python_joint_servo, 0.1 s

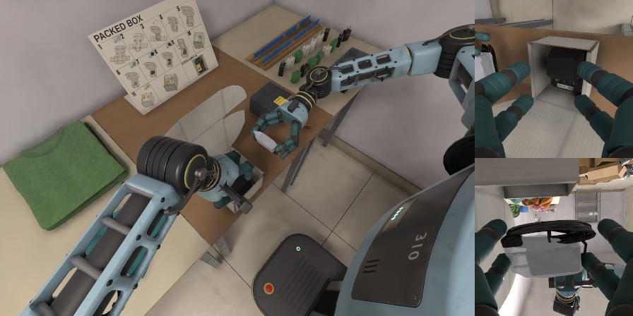R joints 72 71 -97 109 -22 45 -7, 415 -112 160, 1 94 -34, -100 2 3, 82, tips 19 -50 132, 19 48 132, -19 34 131, -19 -51 131. L joints 100 51 -94 122 -73 66 158, 390 58 216, -2 -42 -91, 1 91 -42, 42, tips 19 29 131, 19 -29 131, -19 -29 131, -19 29 131. Torso joints 697. Base. Camera 242 188 654, 36 -36 -86, -73 -68 -2
right.servo_j([1.257, 1.236, -1.685, 1.907, -0.392, 0.789, -0.122])
right.gripper.move(0.082)
right.move_thumb(0.019, -0.050, 0.132)
right.move_index(0.019, 0.048, 0.132)
right.move_middle(-0.019, 0.034, 0.131)
right.move_ring(-0.019, -0.051, 0.131)
left.servo_j([1.743, 0.883, -1.648, 2.121, -1.278, 1.157, 2.751])
left.gripper.move(0.042)
left.move_thumb(0.019, 0.029, 0.131)
left.move_index(0.019, -0.029, 0.131)
left.move_middle(-0.019, -0.029, 0.131)
left.move_ring(-0.019, 0.029, 0.131)
torso.move(0.697)
base.move(0.000, 0.000, 0.000)

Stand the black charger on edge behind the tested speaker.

right.servo_j([1.266, 1.086, -1.711, 1.905, -0.418, 0.635, -0.067])
right.gripper.move(0.067)
right.move_thumb(0.019, -0.038, 0.133)
right.move_index(0.021, 0.024, 0.131)
right.move_middle(-0.017, 0.009, 0.125)
right.move_ring(-0.017, -0.022, 0.130)
left.servo_j([1.780, 0.588, -1.660, 1.901, -1.295, 1.191, 2.833])
